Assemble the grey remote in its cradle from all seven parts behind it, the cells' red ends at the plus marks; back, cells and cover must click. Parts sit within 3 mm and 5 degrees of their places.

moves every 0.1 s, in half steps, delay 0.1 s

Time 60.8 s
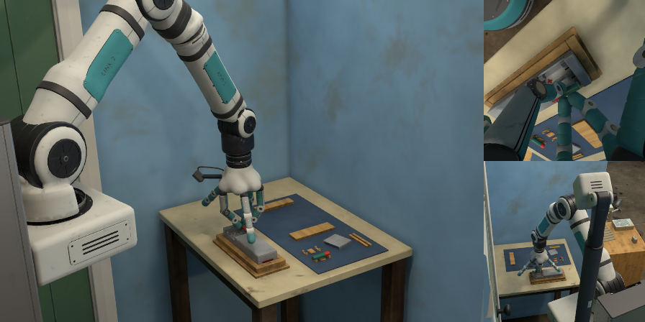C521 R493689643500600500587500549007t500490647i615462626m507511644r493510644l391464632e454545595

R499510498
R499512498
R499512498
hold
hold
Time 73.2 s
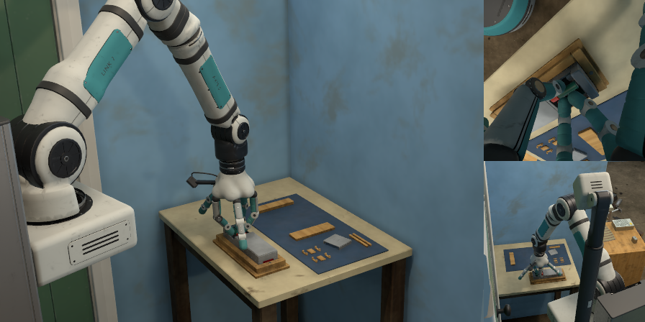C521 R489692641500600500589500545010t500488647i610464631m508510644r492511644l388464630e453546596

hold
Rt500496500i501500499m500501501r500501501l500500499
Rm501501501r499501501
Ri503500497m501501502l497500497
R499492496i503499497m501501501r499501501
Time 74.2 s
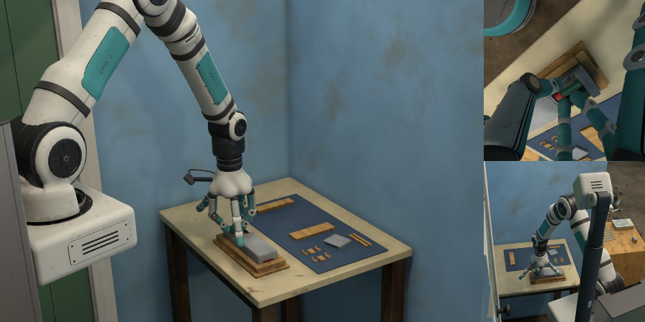C521 R487690640500600500589500545016t500484647i610464632m509512646r491513646l391465633e451543594

R496508495
R499510496
R499508496m500501501
R499510496
R499510496m501502501r500501500
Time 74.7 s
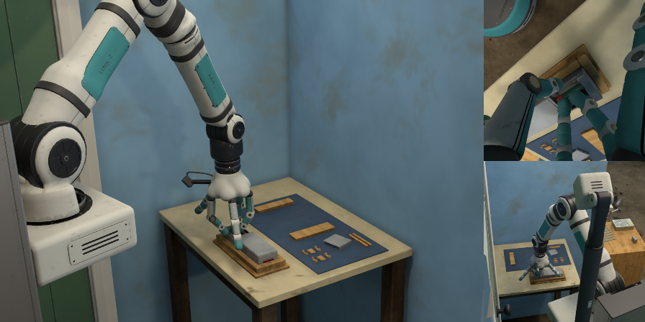C521 R487691640500600500589500545015t500484647i610464632m509511646r491512646l391465633e451544595

Rm501503501r499502500
Rr499502501
hold
Rm501504502r499502502
R499492496t500496500m503508503r496506502
R499472496502498499500t500493500m506512503r493510502
R501460497505488496500t500490500m507510500r493510500
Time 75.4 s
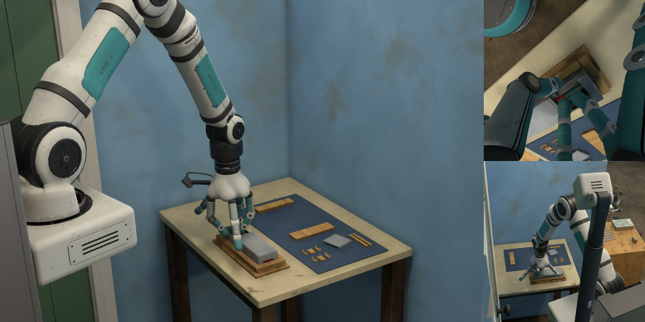C521 R486691640500600500589500546022t500482647i610464632m511516647r489515647l391465633e451544595

R505460496511472490500t500489500m506507499r494508500
R511466496516460484500t500489500m506507499r494508500
R521466495518456477500t500489500m506507500r494508500
R532470494516454473500t500489500m507508500r494509500
R542476492513450470500t500492500m506507500r495507500
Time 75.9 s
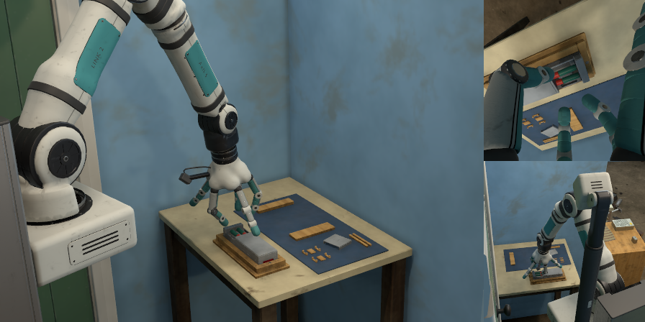C521 R489682640510599512573484567051t500466647i610464632m519527647r480527647l391465633e447535587

R552484493507448472500
R566490495498446475500
R577496495489444479500
R584498493485444480500
R586498492483444480500
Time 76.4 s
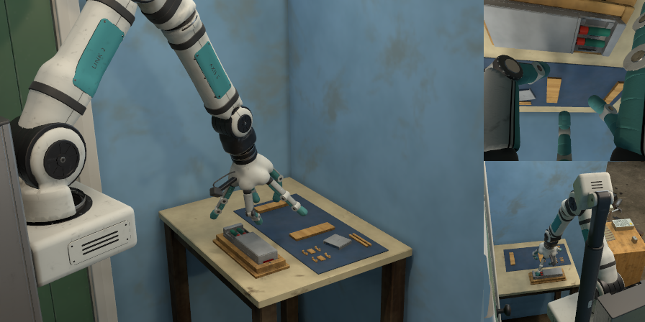C521 R505678639523594524526470592068t500458647i610464632m525534647r476534647l391465633e451535583

R589496493483444480500
R589500493483444480500
R586506492481444481500
R582514493481444481500
R577520495482444483500
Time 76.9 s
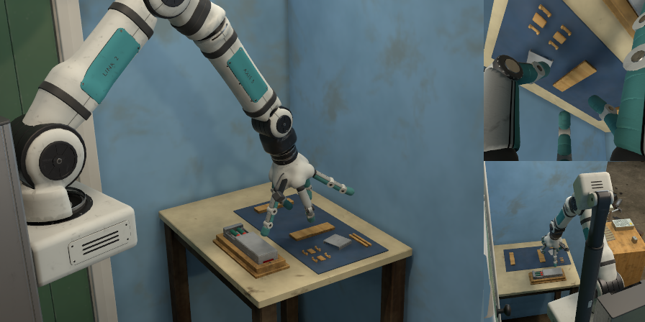C521 R532679638528594522466488593068t500458647i610464632m525534647r476534647l391465633e461542583

R566524495484448484500
R551526495484454484500
R532520495488466489500
R514508497
hold
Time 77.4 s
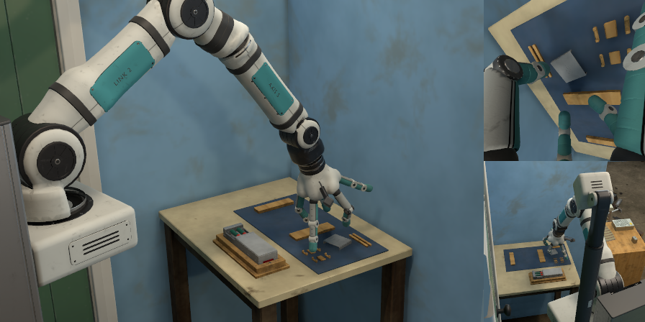C521 R546686638530593521431506572068t500458647i610464632m525534647r476534647l391465633e470552585

R499496498501500497500
hold
R499498498
R503506501496500508500
R508518506489500518500
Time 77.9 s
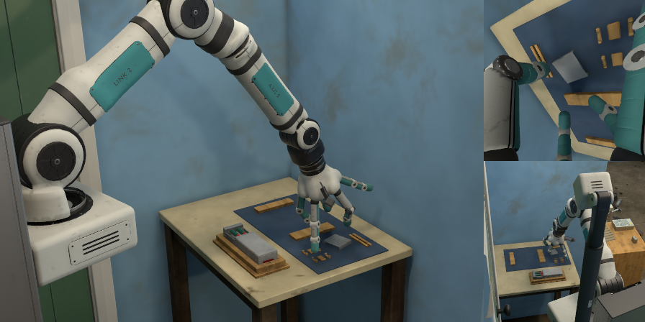C521 R546686638531593521431506572068t500458647i610464632m525534647r476534647l391465633e470552585

R513528508483500525500
R513530508480500528500
R510530505480500528500
R508530504482500527500
R505526503486500520500
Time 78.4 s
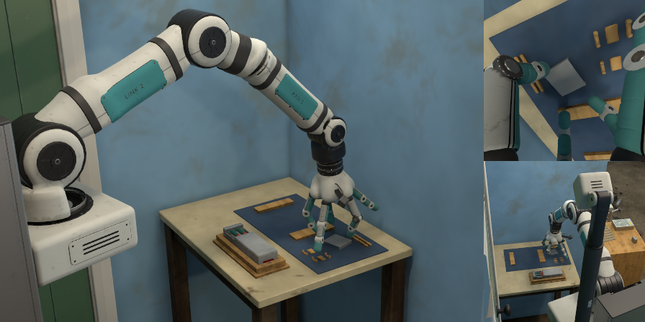C521 R548694640507600505430501571068t500458647i610464632m525534647r476534647l391465633e477567589

R502522499
R499518498499500503500
R497518497
R499514498
hold
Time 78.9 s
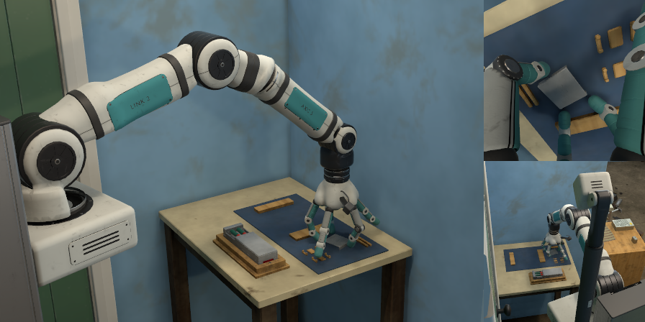C521 R549700640500600500430500571068t500458647i610464632m525534647r476534647l391465633e481578592

hold
Rm499500500r499500500
hold
Rt500504500i503499497m497497500r502497500
Rt500505500m497496500r503496500
Rt500505500m497496500r503496500
Rt500505500m497496500r503495500
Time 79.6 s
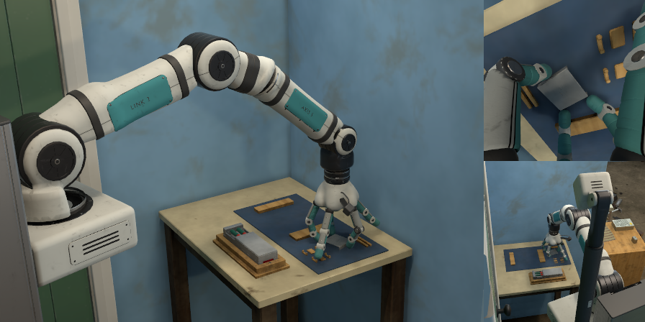C521 R549700640500600500430500571061t500462647i610464632m523532647r478531647l391465633e481578592

Rt500505500m497496500r503496500
Rt500505500m497496500r503496500
Rt500502499m499499499r501499499
Rt500505498i501499499m498497498r502496498l497499498
Rt500506497i498501502m497495498r503495498l501500501
Ri495501504l504501503
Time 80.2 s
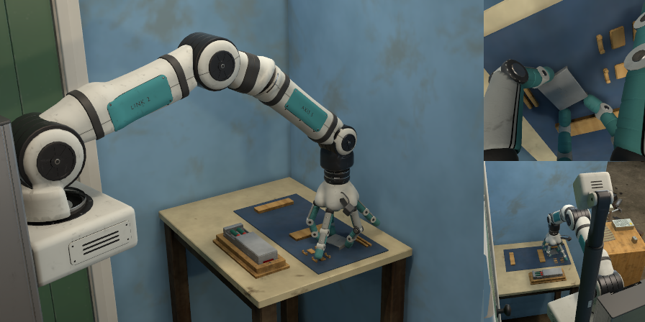C521 R549700640500600500430500571054t500466647i610464632m521529646r480529646l391465633e481578592

R497500499i494502505r502495499l506502505
Ri495502504m498496499l505502504
Ri496502503r502496499l506502504
Ri496501503m499496499
Ri496501503l505501503
